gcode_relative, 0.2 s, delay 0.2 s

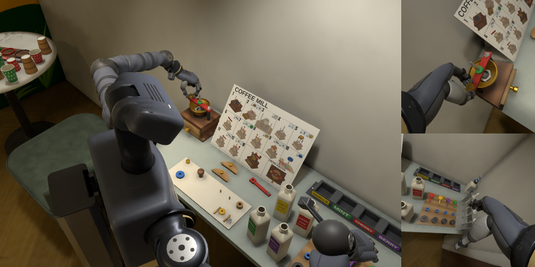R 440 -330 1140, 0 0 -100, 100 0 0, 96, tips 15 -12 123, 21 106 124, 4 106 125, -13 107 122, -28 104 102. L 436 635 966, -1 0 -100, -96 28 1, 19, tips 16 -31 124, 24 -64 125, 6 -65 125, -10 -42 57, -22 -41 52. Base. Camera -23 -544 1939, 28 66 -70, 91 -41 -1

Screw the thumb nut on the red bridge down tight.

T2 G91 G1 X0.2 Y0.7 Z0.7 A-0.4 B0.0 C-17.9 S3.7
T2 M100 (thumb) -0.8 -3.2 -1.4
T2 M100 (index) 0.2 1.9 -0.3
T2 M100 (middle) 0.0 2.3 -0.5
